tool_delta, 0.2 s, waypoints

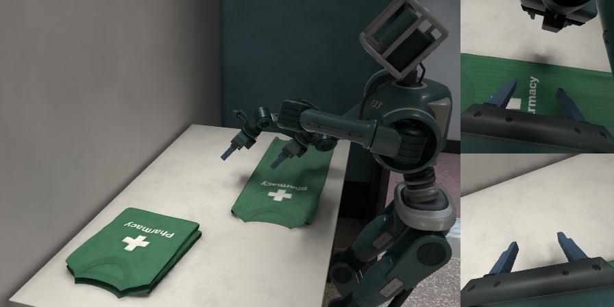R -9 745 1661, -58 77 26, 40 -1 92, 79. L 171 744 1582, -58 77 26, 41 0 91, 79. Base. Camera 1658, 0 41 91, 100 1 0

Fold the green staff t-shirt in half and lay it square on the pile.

R489500513501500500500 L489500513500499499500 B500500500
